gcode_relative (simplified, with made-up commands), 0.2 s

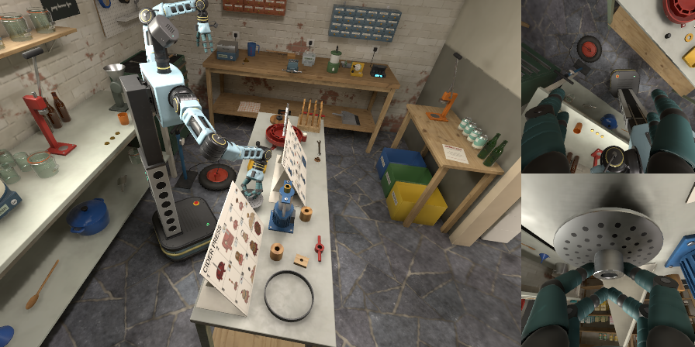R 235 -557 71, -55 -38 -74, 57 -83 0, 30, tips 19 -22 130, 19 24 131, -19 5 125, -19 -5 125. L 367 256 535, 0 0 -100, 0 -100 0, 112, tips 19 66 131, 19 -66 131, -19 -66 131, -19 66 131. Base. Camera -230 -1348 1022, 42 63 -66, 86 -51 6

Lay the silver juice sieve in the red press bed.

T1 G91 G1 X28.0 Y31.4 Z35.4 A0.0 B-0.1 C7.2 S15.1
T1 M100 (thumb) -0.1 -2.9 2.0
T1 M100 (index) 0.0 3.2 3.2
T1 M100 (middle) 0.0 3.1 3.0
T1 M100 (ring) 0.0 -3.0 3.0
T2 G91 G1 X-0.1 Y0.6 Z-0.1
